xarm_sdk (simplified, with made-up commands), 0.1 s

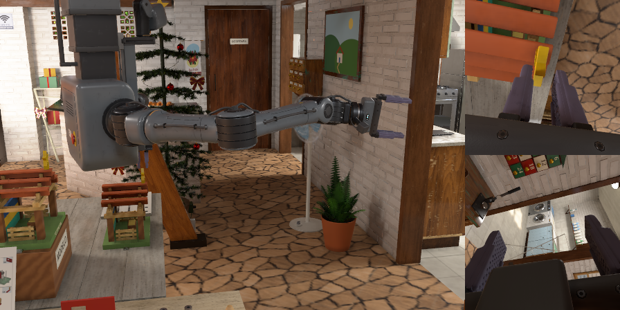R 754 -559 1451, 87 -49 -10, 3 -14 99, 94. L 266 465 1129, 0 0 -100, 95 -31 0, 25. Base. Camera -305 -1535 1692, 44 86 -25, 89 -46 -1
right.set_servo_cartesian([753.7, -559.3, 1451.1, 95.5, -6.1, 60.0])
right.set_gripper_position(850)
left.set_servo_cartesian([265.6, 464.7, 1128.6, 179.9, -0.1, 72.2])
left.set_gripper_position(222)
base.move(0.0, 0.0, 0.0)

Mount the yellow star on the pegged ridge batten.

right.set_servo_cartesian([753.7, -559.5, 1451.3, 95.5, -6.1, 60.0])
left.set_servo_cartesian([269.6, 463.2, 1150.6, 180.0, -0.1, 72.2])
